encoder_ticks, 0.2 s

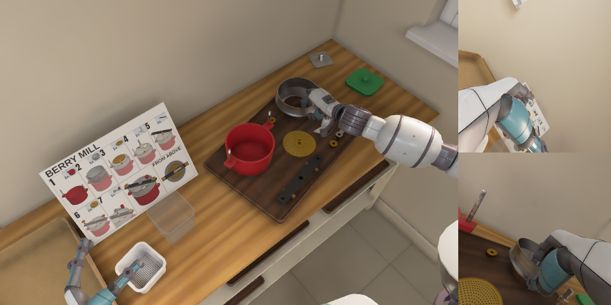R joints 60 41 -56 96 9 -48 57, 859 -182 79, 44 4 -89, 89 8 45, 24, tips 21 36 153, 30 80 154, 6 80 154. L joints -1 17 63 131 85 -58 62, 419 559 344, 76 -65 8, -65 -75 12, 119, tips 21 13 152, 30 -130 154, 6 -130 154. Torso joints 525. Base. Camera 65 381 1146, 54 -17 -82, -32 -95 -2
2736,2515,1416,3140,2149,1506,2692,24,21,36,153,30,80,154,6,80,154,2032,2239,2768,3534,3021,1393,2753,119,21,13,152,30,-130,154,6,-130,154,525,0,0,2048

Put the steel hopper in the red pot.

2734,2513,1418,3141,2144,1499,2695,15,21,40,153,30,76,154,6,76,154,2032,2239,2768,3534,3021,1393,2753,119,21,13,152,30,-130,154,6,-130,154,525,0,0,2048
